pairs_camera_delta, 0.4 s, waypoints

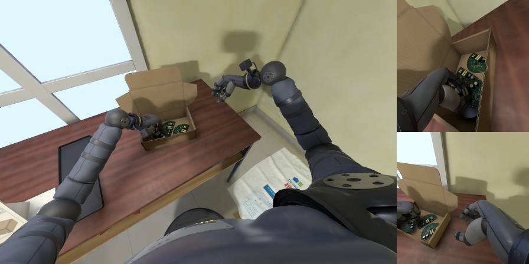R 78 -150 587, -55 60 58, -33 -79 51, 32, tips 15 24 124, 21 70 125, 4 70 125, -13 71 122, -27 72 109. L -202 5 675, 1 58 82, -56 68 -47, 15, tips 15 -33 124, 21 -63 125, 4 -63 125, -13 -58 121, -27 -59 109. Base. Head -16 54. Camera 1407, 0 -59 -81

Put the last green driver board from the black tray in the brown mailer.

R: position x=-51 y=-72 z=+20 rotation rx=-4.9 ry=-6.4 rz=+12.4 grip=+1 thumb thumb_x=+0 thumb_y=+0 thumb_z=+0 middle middle_x=+0 middle_y=+0 middle_z=+0 little little_x=+0 little_y=+0 little_z=+0 | L: position x=-4 y=+13 z=+14 rotation rx=+0.1 ry=-0.1 rz=-0.1 grip=-14 thumb thumb_x=+0 thumb_y=-1 thumb_z=+0 index index_x=+0 index_y=+1 index_z=+0 middle middle_x=+0 middle_y=+0 middle_z=+0 little little_x=+0 little_y=+0 little_z=+0 | base forward=+0 left=+0 turn_left=+0.0
